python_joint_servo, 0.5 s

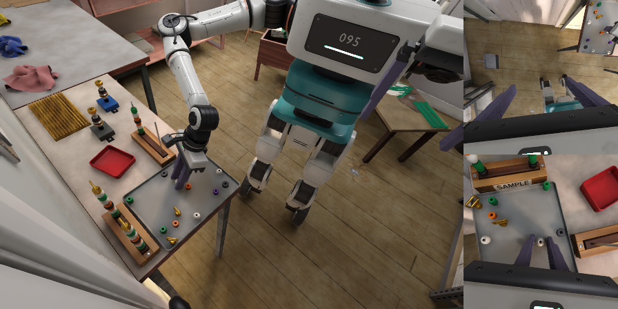R joints 75 47 -94 99 -126 77 94, 532 -287 21, 31 -21 -93, -57 -83 0, 31. L joints 131 38 -94 99 126 -104 66, 380 159 393, 0 0 -100, 0 -100 0, 128. Torso joints 393. Base. Camera 802 9 667, -56 -25 -79, -49 87 8
right.servo_j([1.304, 0.826, -1.649, 1.735, -2.194, 1.341, 1.636])
right.gripper.move(0.031)
left.servo_j([2.286, 0.655, -1.647, 1.736, 2.200, -1.824, 1.144])
left.gripper.move(0.128)
torso.move(0.393)
base.move(0.000, 0.000, 0.000)

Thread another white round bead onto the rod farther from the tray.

right.servo_j([1.304, 0.828, -1.649, 1.736, -2.194, 1.341, 1.636])
right.gripper.move(0.016)
